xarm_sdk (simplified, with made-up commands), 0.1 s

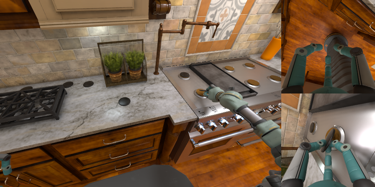R 590 -627 55, 82 -28 -50, -47 17 -87, 1, tips 0 -14 146, 6 3 146, -5 3 146. L 300 380 149, 1 0 -100, 87 -50 1, 35, tips 0 26 147, 22 -13 146, -22 -13 146. Base. Head -14 41. Camera 106 -22 585, 73 -18 -66, -25 -97 0
right.set_servo_cartesian([590.2, -626.8, 54.6, -120.1, 0.2, -109.3])
right.set_gripper_position(7)
right.move_thumb(0.0, -13.6, 145.9)
right.move_index(5.5, 3.4, 146.3)
right.move_middle(-4.6, 3.3, 146.4)
left.set_servo_cartesian([300.4, 380.0, 149.2, 179.6, -0.1, 60.0])
left.set_gripper_position(210)
left.move_thumb(0.0, 26.0, 146.7)
left.move_index(22.0, -12.9, 146.3)
left.move_middle(-21.9, -12.6, 146.3)
base.move(0.0, 0.0, 0.0)
head.move(-14.3, 41.3)

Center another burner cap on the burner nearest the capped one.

right.set_servo_cartesian([600.0, -627.4, 22.6, -119.9, 0.2, -109.3])
right.set_gripper_position(121)
right.move_thumb(0.0, 6.0, 134.3)
right.move_index(-20.3, -11.7, 125.3)
right.move_middle(21.3, -12.7, 124.4)
left.set_servo_cartesian([300.1, 380.2, 149.1, 179.6, -0.1, 60.0])
left.set_gripper_position(211)
left.move_thumb(0.0, 26.5, 146.1)
left.move_index(22.6, -12.9, 146.4)
left.move_middle(-22.3, -12.7, 146.4)
base.move(0.1, -0.2, 0.0)
